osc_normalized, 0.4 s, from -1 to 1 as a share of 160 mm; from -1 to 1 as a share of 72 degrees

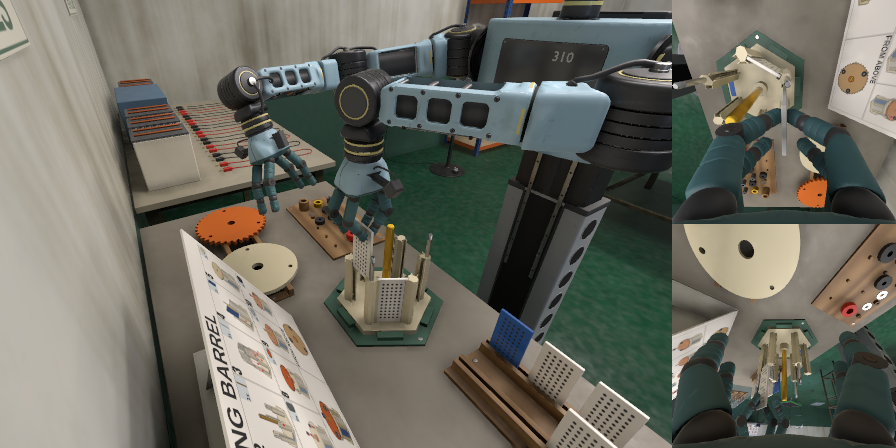R 566 -206 207, -20 37 -91, -87 -49 0, 112, tips 19 -66 131, 19 66 131, -19 66 131, -19 -66 131. L 513 -10 212, -1 -1 -100, 100 -3 -1, 0, tips 18 7 130, 19 -7 130, -19 -21 131, -19 23 130. Base. Camera 801 396 538, -42 -73 -54, -86 51 -1

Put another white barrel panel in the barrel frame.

[0.000, 0.000, 0.000, 0.000, 0.000, 0.000, -1.00, 0.000, 0.000, 0.000, 0.000, 0.000, 0.000, 0.000, 0.000, 0.000, 0.000, 0.000, 0.000, 0.004, -0.003, -0.358, 0.000, 0.000, 0.000, 1.00, 0.000, 0.000, 0.000, 0.000, 0.000, 0.000, 0.000, 0.000, 0.000, 0.000, 0.000, 0.000, 0.000, 0.000, 0.000]
